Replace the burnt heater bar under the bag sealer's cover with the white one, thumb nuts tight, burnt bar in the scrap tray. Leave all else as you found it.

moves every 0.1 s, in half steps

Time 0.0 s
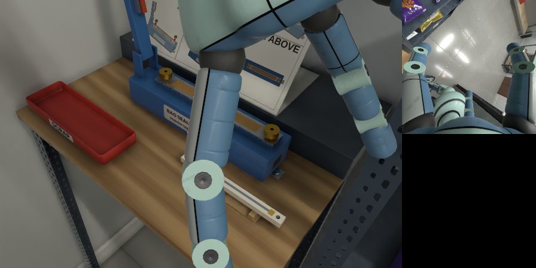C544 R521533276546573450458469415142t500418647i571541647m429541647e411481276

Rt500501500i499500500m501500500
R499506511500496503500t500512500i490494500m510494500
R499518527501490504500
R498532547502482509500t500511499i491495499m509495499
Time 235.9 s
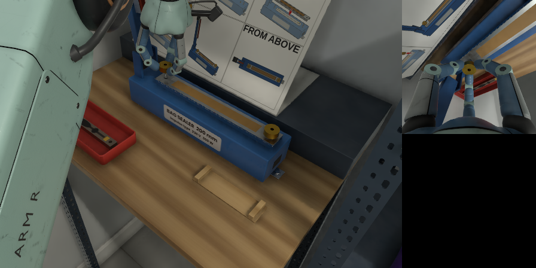C544 R485601407493600506462503408022t500481645i517510646m484509646e474522320

R500506500
R500512500
R500512500
R500510500
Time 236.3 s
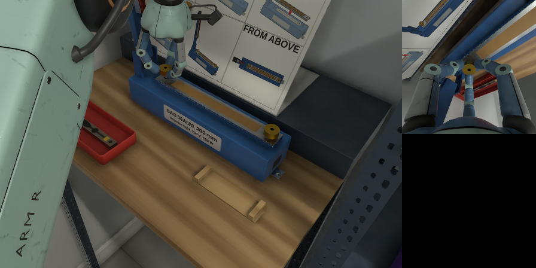C544 R485603407493600506462503408022t500481645i517510646m484509646e474522320

R500508500
R500508500
hold
hold
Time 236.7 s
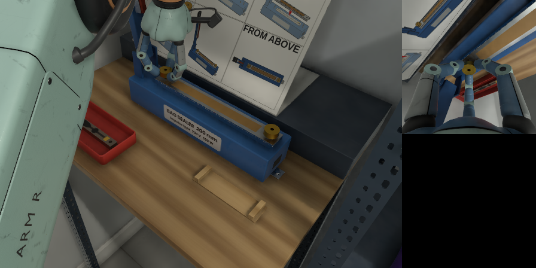C544 R485605407493600506462503408022t500481645i517510646m484509646e474522320

R500502500498526501500
R500502500497556503500
R500502500495580504500
R500502500494596505500
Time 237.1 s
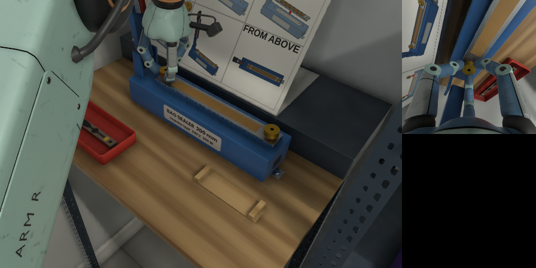C544 R485605407494600506425499434022t500481645i517509646m484510646e474522320

R501502502492604507500m510492494
R501502502492606507500
R500502500491604505500
R500502500493604504500
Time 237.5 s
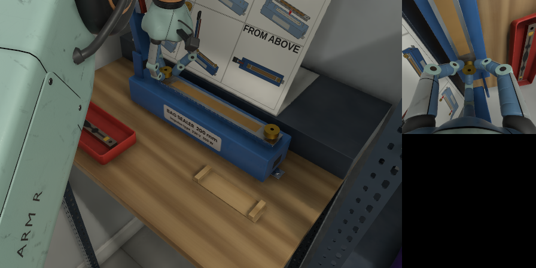C544 R486605407494600505400493507022t500481645i517509646m484509646e474523320

R500502500494606505500
R500502500494604505500
R500502500492606507500
R500502500492604507500
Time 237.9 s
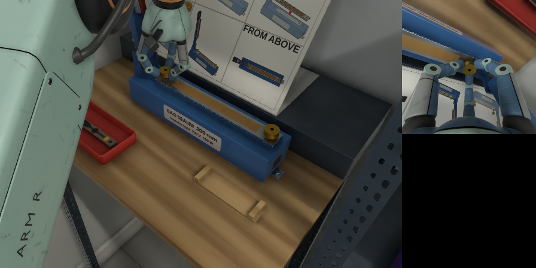C544 R486605407494600506436492576022t500481645i517510646m484509646e474523320

R500502500494604505500
R500502500494604505500
R500502500494604505500t500508497i486494493
R500502500494602505500
